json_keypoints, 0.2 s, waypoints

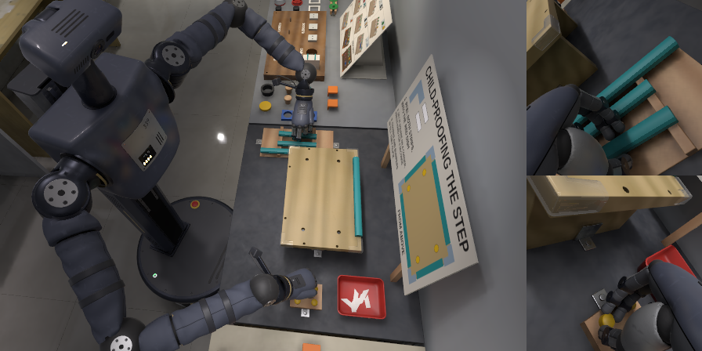R 581 -122 29, 0 0 -100, 70 72 0, 10, tips 15 33 124, 23 58 125, 6 57 125, -10 43 56, -22 42 51. L 391 406 31, 1 -1 -100, -23 97 -1, 24, tips 15 -27 124, 24 -67 125, 7 -65 124, -10 -40 66, -22 -39 60. Base. Camera 646 -364 1035, -26 47 -85, 92 38 -7
{"right": {"points": [581.2, -122.4, 148.7, 570.8, -133.0, 28.7, 591.6, -111.6, 28.8], "thumb": [14.9, 32.5, 124.4], "index": [23.3, 58.0, 125.0], "middle": [5.9, 56.8, 125.0], "ring": [-10.0, 43.2, 56.1], "little": [-22.1, 41.6, 50.8]}, "left": {"points": [390.6, 406.5, 151.5, 386.3, 427.2, 31.3, 396.3, 384.3, 31.6], "thumb": [15.3, -26.9, 124.3], "index": [23.5, -67.0, 125.3], "middle": [6.5, -64.9, 124.3], "ring": [-10.1, -40.1, 66.3], "little": [-21.6, -38.7, 59.8]}, "base": [0.0, 0.0, 0.000]}

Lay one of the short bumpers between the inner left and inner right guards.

{"right": {"points": [582.0, -123.0, 143.3, 574.8, -130.2, 23.3, 588.9, -115.7, 23.3], "thumb": [14.0, 39.0, 122.5], "index": [22.3, 54.1, 123.7], "middle": [5.8, 52.9, 123.2], "ring": [-10.1, 42.8, 56.5], "little": [-21.1, 41.6, 51.8]}, "left": {"points": [392.0, 404.9, 147.4, 388.3, 422.4, 27.5, 396.3, 388.1, 27.4], "thumb": [15.4, -31.8, 124.3], "index": [23.5, -62.1, 125.3], "middle": [6.5, -62.1, 125.3], "ring": [-10.1, -40.1, 66.4], "little": [-21.4, -38.7, 59.9]}, "base": [0.0, 0.0, -0.001]}
